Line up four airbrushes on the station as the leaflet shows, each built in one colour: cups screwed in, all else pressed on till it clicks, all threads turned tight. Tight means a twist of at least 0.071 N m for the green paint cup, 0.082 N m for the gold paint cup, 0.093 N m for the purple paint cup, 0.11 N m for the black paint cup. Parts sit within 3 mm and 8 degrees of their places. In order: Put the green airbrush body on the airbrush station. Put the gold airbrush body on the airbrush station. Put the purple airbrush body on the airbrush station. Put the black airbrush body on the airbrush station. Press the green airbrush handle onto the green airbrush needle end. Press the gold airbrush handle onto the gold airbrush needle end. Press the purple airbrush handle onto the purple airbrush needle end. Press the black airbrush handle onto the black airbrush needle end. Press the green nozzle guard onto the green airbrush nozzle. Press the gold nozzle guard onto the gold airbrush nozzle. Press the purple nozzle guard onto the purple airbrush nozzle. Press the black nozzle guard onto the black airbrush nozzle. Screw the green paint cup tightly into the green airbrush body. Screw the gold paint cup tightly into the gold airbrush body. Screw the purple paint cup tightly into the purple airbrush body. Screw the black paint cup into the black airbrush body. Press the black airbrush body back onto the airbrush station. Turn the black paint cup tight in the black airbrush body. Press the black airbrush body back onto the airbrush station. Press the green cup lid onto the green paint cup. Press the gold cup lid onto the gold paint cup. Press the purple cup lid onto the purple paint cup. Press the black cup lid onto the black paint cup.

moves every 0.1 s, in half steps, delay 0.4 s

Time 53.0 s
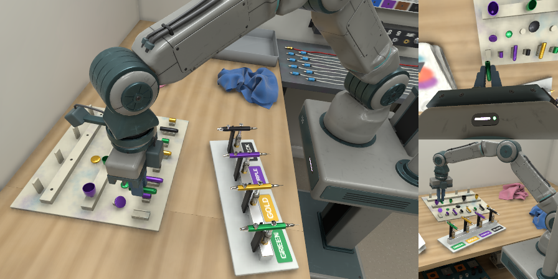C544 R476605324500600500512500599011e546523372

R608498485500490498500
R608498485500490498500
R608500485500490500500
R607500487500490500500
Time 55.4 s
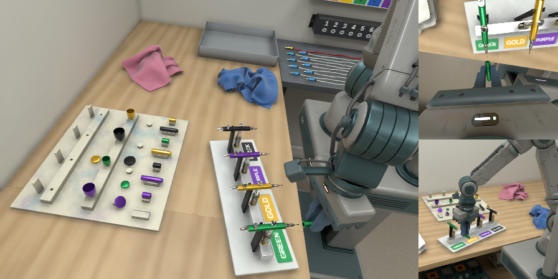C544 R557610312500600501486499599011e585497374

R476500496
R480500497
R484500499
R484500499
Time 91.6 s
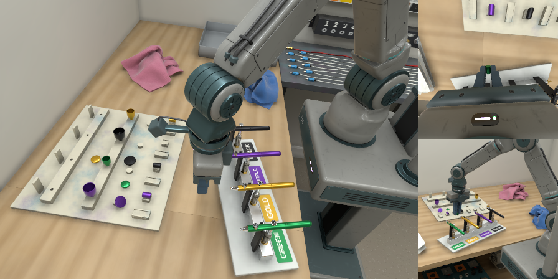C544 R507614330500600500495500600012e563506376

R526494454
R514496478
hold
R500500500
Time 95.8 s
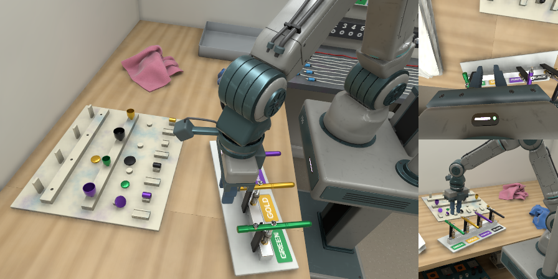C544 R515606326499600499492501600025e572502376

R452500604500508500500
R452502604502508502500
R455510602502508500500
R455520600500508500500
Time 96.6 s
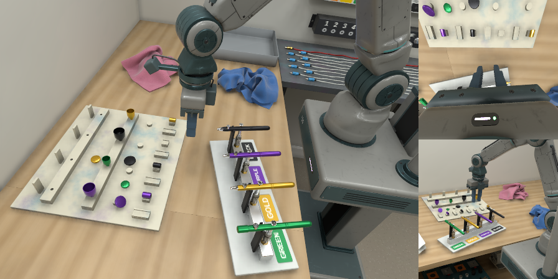C544 R498607367499600500503500600025e567501391

R470534570500506500500
R477526551
R487514528
hold
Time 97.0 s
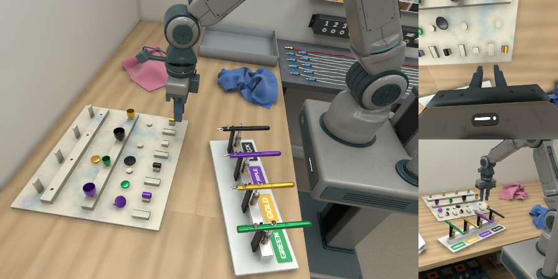C544 R489614387500600500509500600025e559506398

hold
hold
R502508500
R502516500
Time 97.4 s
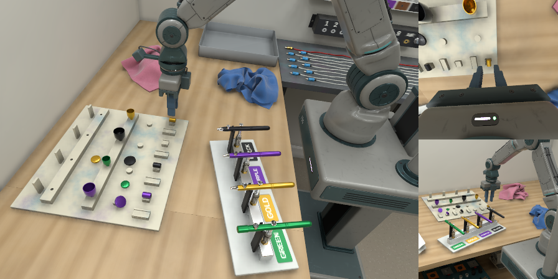C544 R484621401500600500512500599025e554510403

R502526500
R500530498
R500530498
R500524500
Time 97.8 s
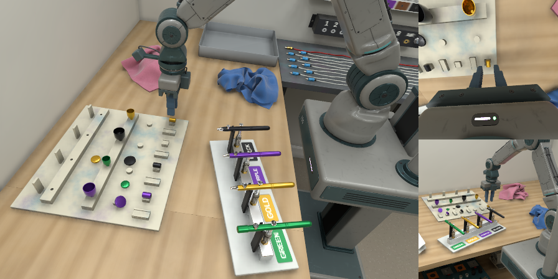C544 R483621401500600500511500599025e554510403

R500516500
R500510500
hold
hold
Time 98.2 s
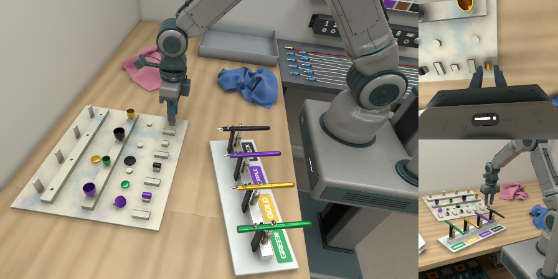C544 R484627400500600500511500599025e551512403

R500500500502500500475
hold
R500500500500500500500
hold
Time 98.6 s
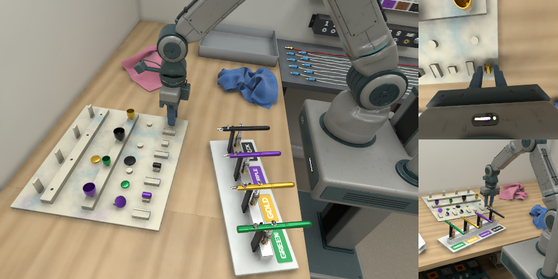C544 R484629400500600500511500599025e550513403

hold
hold
R500494500
R500486498
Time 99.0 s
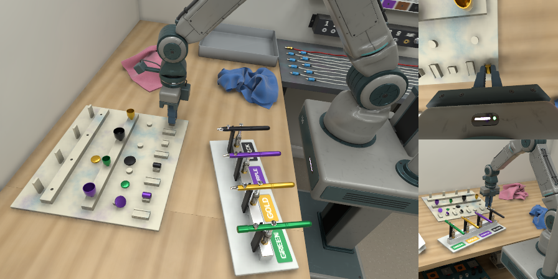C544 R484629400500600500511500599012e550513402

R503474494
R507466485500498500500
R516464466500496500500
R528468444500494500500
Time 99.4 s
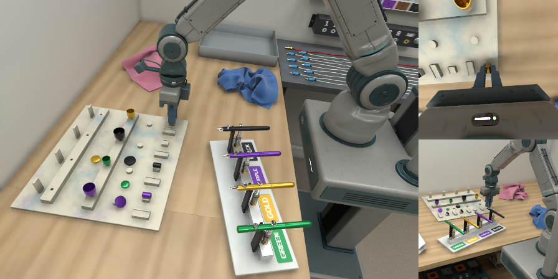C544 R484629400500600500512500599012e550513403

R537474423500492500500
R541480410500492500500
R544484404500492500500
R545486402500490500500
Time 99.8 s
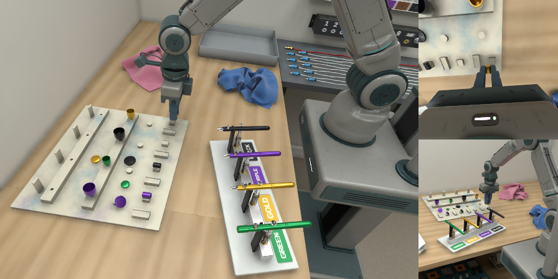C544 R486622396500600500510500600012e554510401

R544484404500490500500
R544484404500490498500
R544484404498490498500
R545484402498490500500
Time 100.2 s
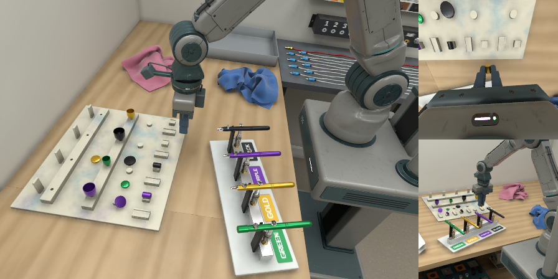C544 R494618377499600500504500600012e560505394

R544486404500490500500
R544484404500490500500
R544486408500492500500
R541486413498492500500
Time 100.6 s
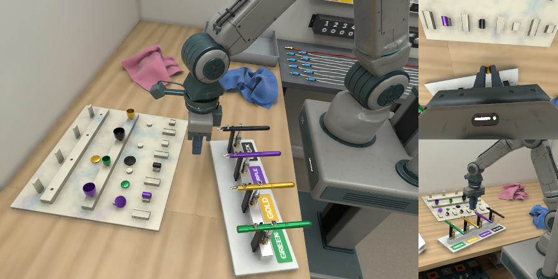C544 R503615357500600500496500600012e565503386

R531488432498494500500
R522492455500494500500
R510496477
R504498490
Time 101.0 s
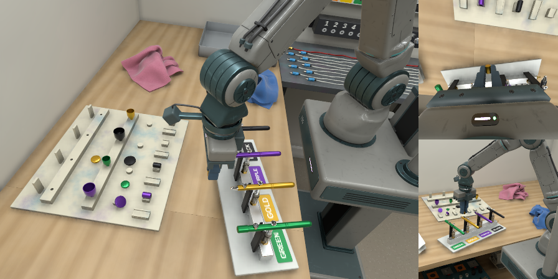C544 R512612337499600501490499599012e569502379

hold
hold
R506500503
R512500504
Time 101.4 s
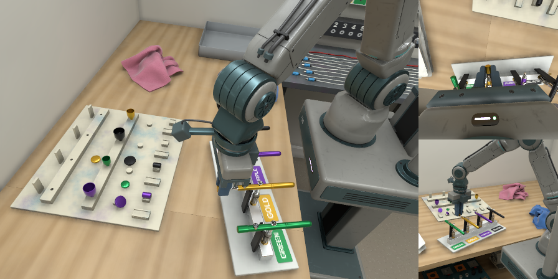C544 R515610329499600501486499599012e571502376

R516500503
R518500501
R518502503500500498500
R516500503
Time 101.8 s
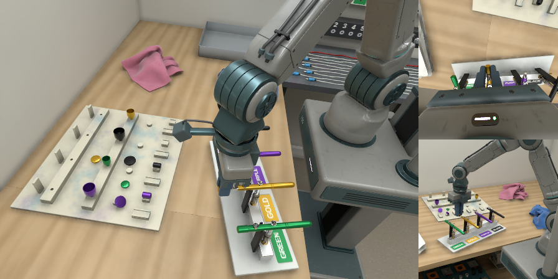C544 R516611329499600500487500599012e571502376

R513500504
R514500502
hold
R504502501
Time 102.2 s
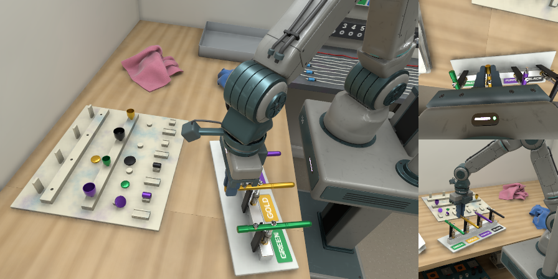C544 R519611329500600500487500599012e573501376

R500502500
R498502500
R496502499
hold
hold
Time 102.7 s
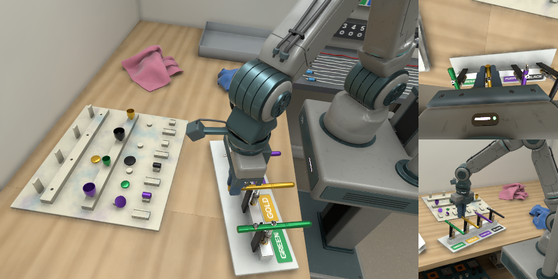C544 R521610329500600500487500599012e574500377

R500500500500500500500
hold
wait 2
R500500500500500500513
hold
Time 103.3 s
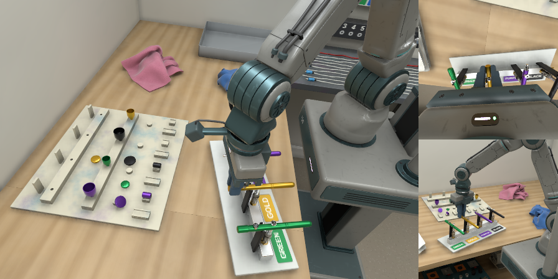C544 R521610329500600501487499599012e574501376

hold
hold
R498496500
R496490499
R488484502498502502500
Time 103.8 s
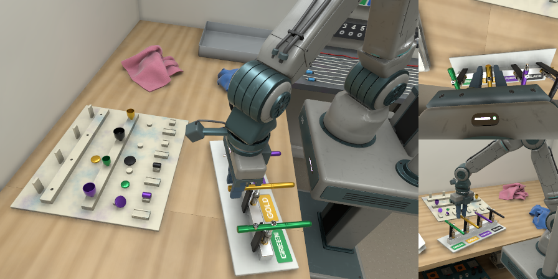C544 R521610329500600501487499599025e574501376

R471480503498506502500
R448484506500508500500
R424494508500512500500
R409502511500514500500
R401504512500516500500
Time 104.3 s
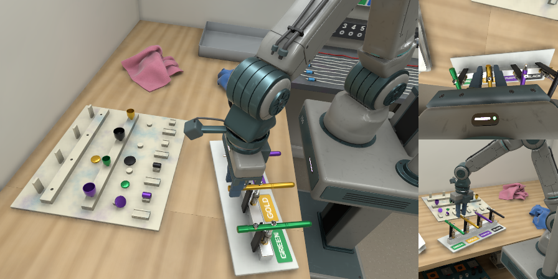C544 R520609329500600500487500599025e574500377

R403510512500516500500
R407522511500516500500
R415536510500514502500
R426552508500512502500
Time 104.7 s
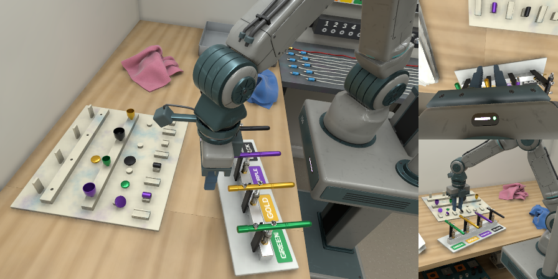C544 R506607331500600500495500600025e567504376

R438556506500510502500
R454546507500508500500
R471530503
R486514502500502502500
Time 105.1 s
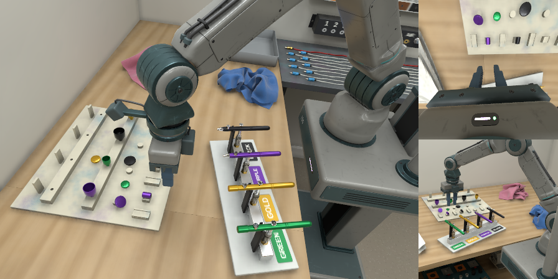C544 R486611334500600500506500600025e554514374

hold
hold
hold
hold
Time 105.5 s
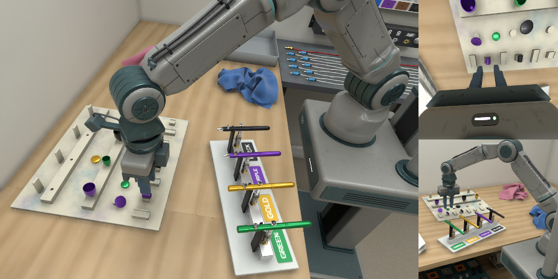C544 R476620335501600501512499599025e546523372

R502506500
R502514500
R500526500
R498530502
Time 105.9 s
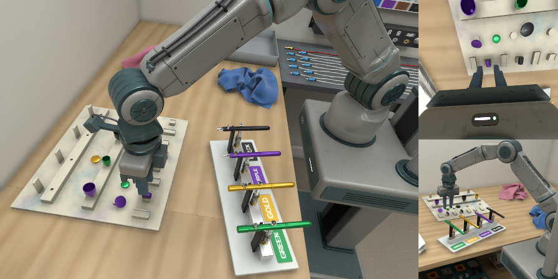C544 R476621335500600500512500599025e546523371

R500530502
R500524502
R500516500
R500510500
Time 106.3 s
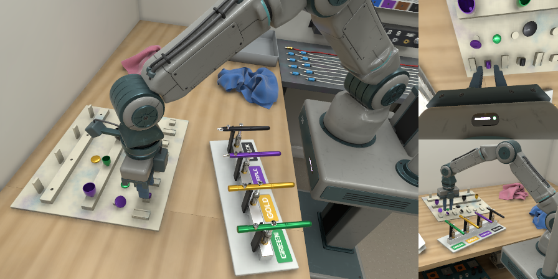C544 R476625335500600500512500599025e545524371

hold
hold
R500500500498500500475
hold
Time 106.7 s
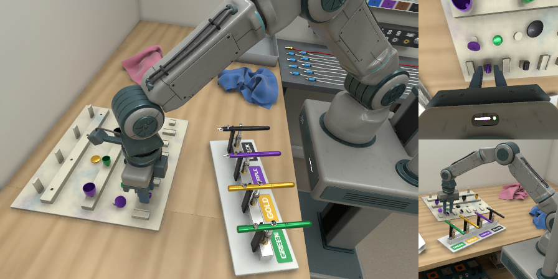C544 R476629335500600500512500599025e543527371

hold
hold
hold
hold
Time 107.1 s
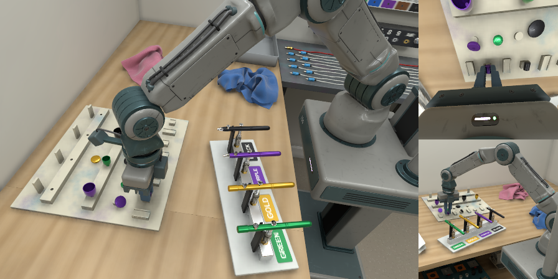C544 R476629335500600500512500599011e543527371

R500494500
R500488500
R504476503
R512466504500498500500
R528460513500494500500
R547460520500490500500
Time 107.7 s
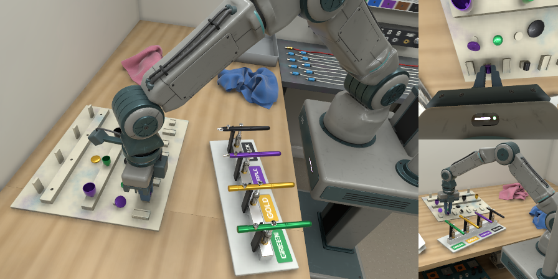C544 R476629335500600500512500599012e543527371

R566462529500486500500
R579468535500484498500
R585470538500484498500
R587472539500484498500
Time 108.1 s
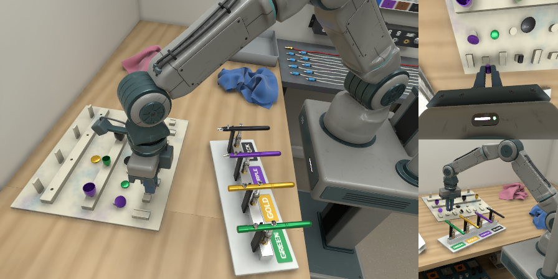C544 R480622337500600500509501600012e546522373

R585472536500484500500
R580474533500484500500
R563480527500486498500
R541486519500490498500
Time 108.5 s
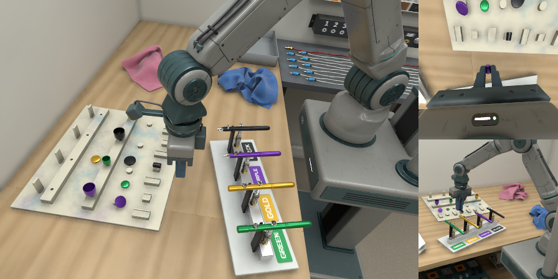C544 R496615344500600499498501600012e558509379

R521494510
hold
hold
hold
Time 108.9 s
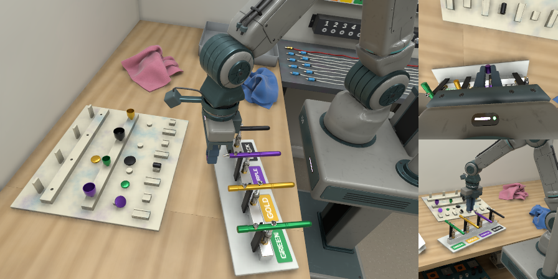C544 R511611350500600499487501599012e571500385

R502500500
R506502501
R510502502
R514500502
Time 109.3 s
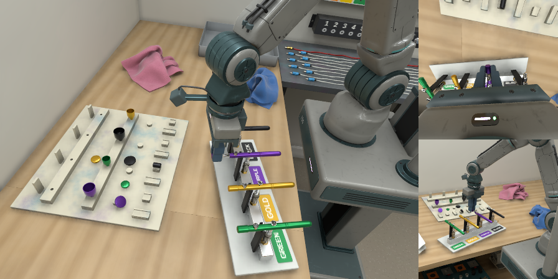C544 R513610350500600499487501599012e573499386

R518500503
R518500503
R516500503
R516500503
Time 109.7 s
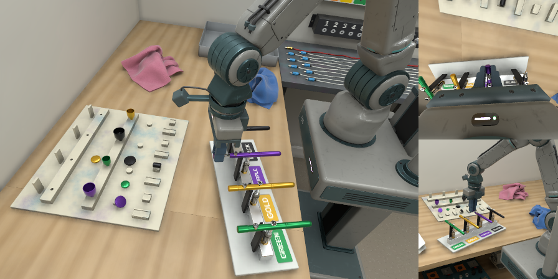C544 R514611350500600499487501599012e574498386

R512500502
hold
R500500500
R496500499
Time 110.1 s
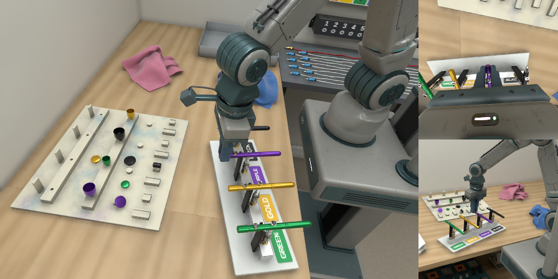C544 R517610351500600499487501599012e576497386

hold
hold
R496500499500500502513
hold
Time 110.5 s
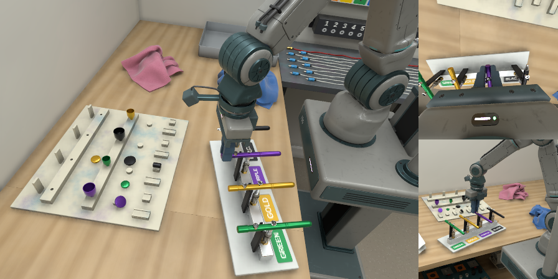C544 R518610351500600499486501599012e577497386

hold
hold
hold
R498492502
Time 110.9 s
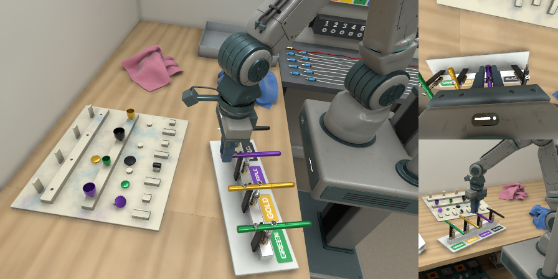C544 R518610351500600499486501599025e577497386

R492484501500502500500
R471478503500506500500
R448482508500510500500
R419492513500514500500
R400502514502518500500
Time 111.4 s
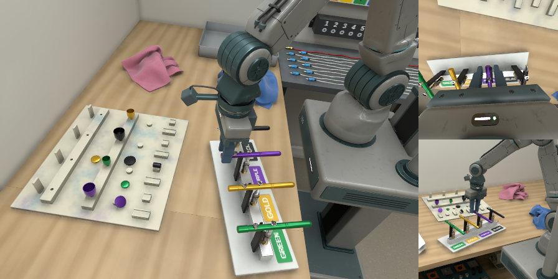C544 R517609351500600499486501599025e577497386

R394516515502520500500
R400528514500520500500
R413546514500518500500
R425558512500514500500
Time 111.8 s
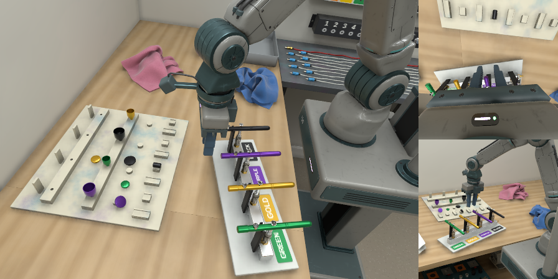C544 R505607353500600499495501600025e572499386

R444554507500510502500
R463540506500506502500
R483520503
R494508501
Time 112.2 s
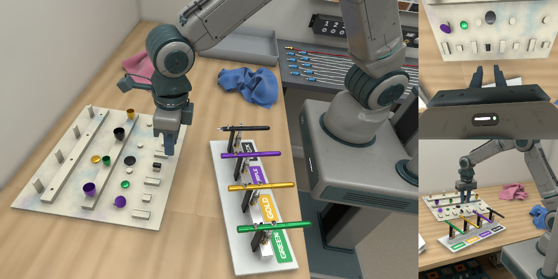C544 R485614356501600500508500600025e557509384

hold
hold
R500506500
R500514500
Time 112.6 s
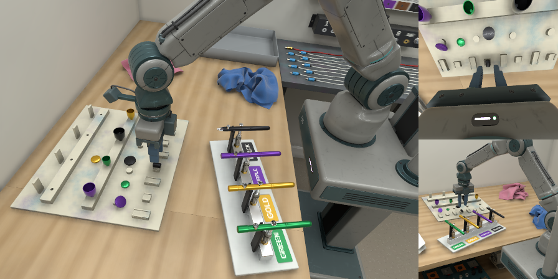C544 R478621357500600500512500599025e549516383

R500526500
R500532500
R500532500
R500526500
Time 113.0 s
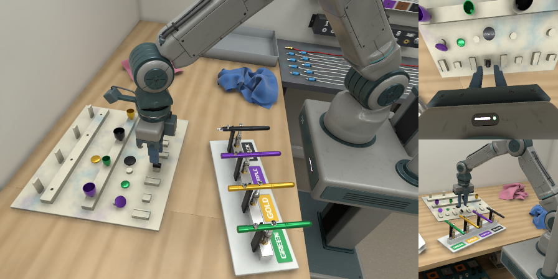C544 R478622357500600500512500599025e549516383

R500516500
R500510500
hold
hold
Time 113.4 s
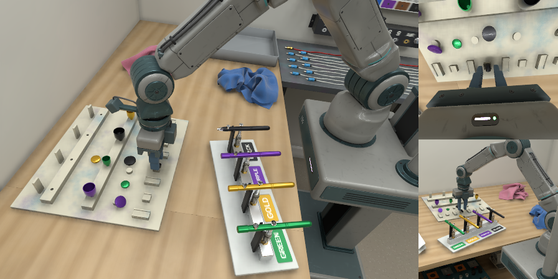C544 R478628357500600500512500599025e546519382

R500500500500500500475
hold
hold
hold
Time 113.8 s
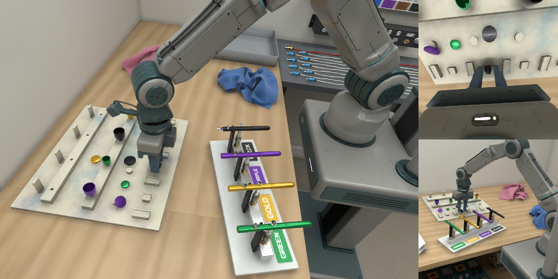C544 R478630357500600500512500599025e545520382

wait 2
R500494502
R502486502
R508472503
R517462507500496500500
R536456518500492500500
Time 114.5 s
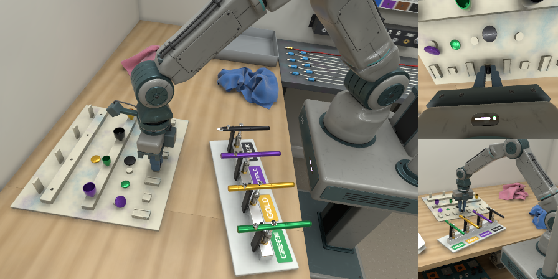C544 R478630357500600500512500599012e545520382

R556454530500486500500
R577456539500482500500
R588460543500480498500
R590466545500480498500
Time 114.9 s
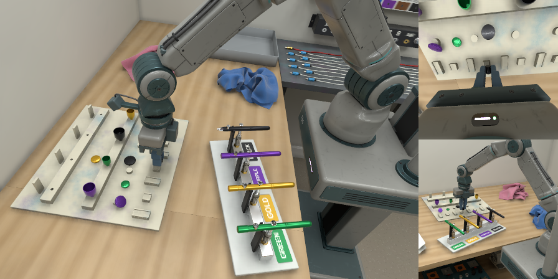C544 R480625358500600500511500599012e548517383

R582468542500480498500
R565474533500484498500
R547482524500490498500
R524492512
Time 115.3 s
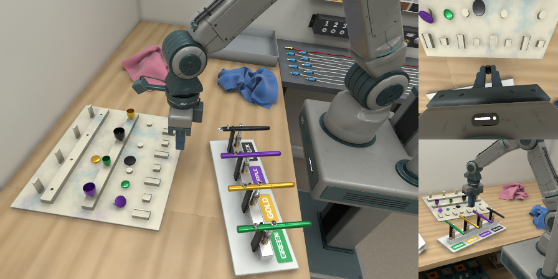C544 R492617364499600500501500600012e561505389

hold
hold
hold
R502500488
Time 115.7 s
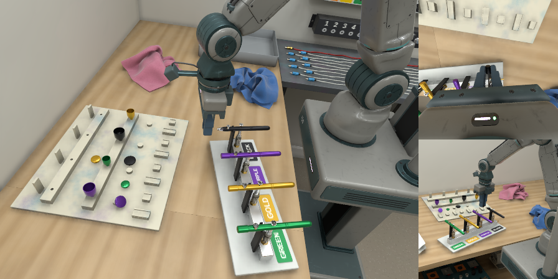C544 R508611372500600500488500599012e574498393

R505500472
R506500450500498500500
R509500435
R512500427
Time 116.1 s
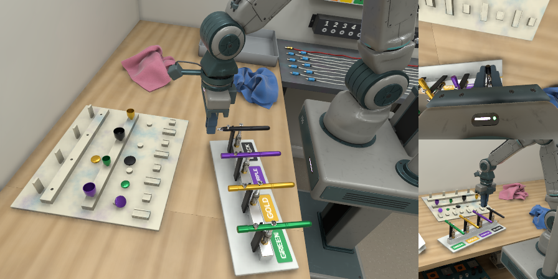C544 R509610372501600500487500599012e575497393

R512498429
R509498445
R506500463498500500500
R503500480
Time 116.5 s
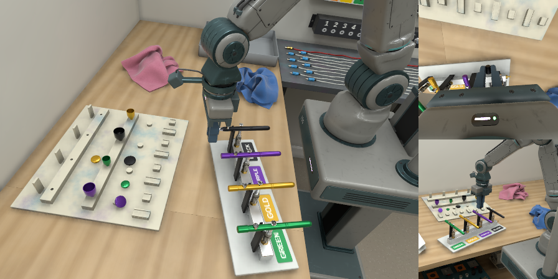C544 R510610365501600500487500599012e574498390

hold
hold
hold
R499500506
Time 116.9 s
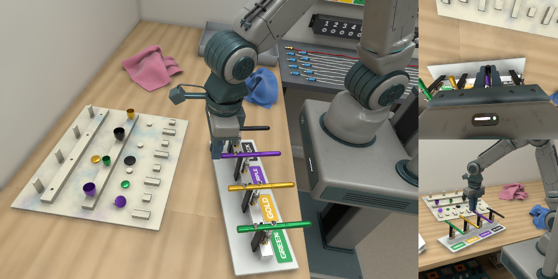C544 R512610351500600500487500599012e573499386

R498500512
R497500518
R498500522
R498500524
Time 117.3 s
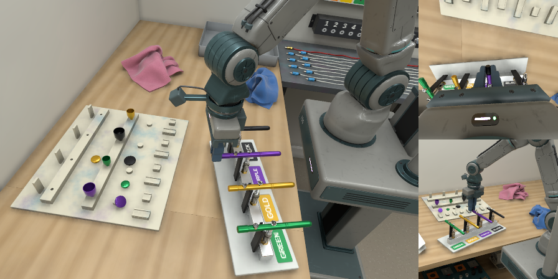C544 R512610350500600499487501599012e573499386

R498500524
R496500524
R496500524
R498500524
